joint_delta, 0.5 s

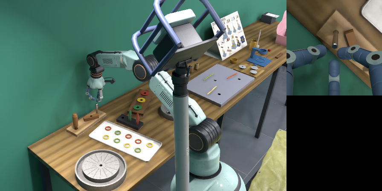R joints -1 44 56 0 68 -108, 645 16 123, 6 0 -100, -34 94 -2, 17, tips 0 -22 145, 12 7 143, -12 7 143. Torso joints 261. Base. Camera -550 981 1140, 55 -63 -54, -73 -68 4

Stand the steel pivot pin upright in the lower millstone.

R500527531500441500515t500498502i509505504m491505504
